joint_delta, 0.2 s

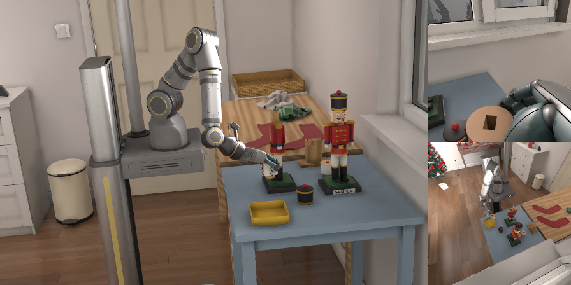R joints 25 33 -33 135 116 63 -92, 381 -203 170, 51 53 -68, 71 -71 -2, 46, tips 13 9 105, 18 68 105, 4 68 105. Torso joints 580. Base. Camera 139 -1852 822, 4 95 -32, 99 -7 -8

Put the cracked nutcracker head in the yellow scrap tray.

R551624534459609543454485t501524496i500486498m500492498 B500500500
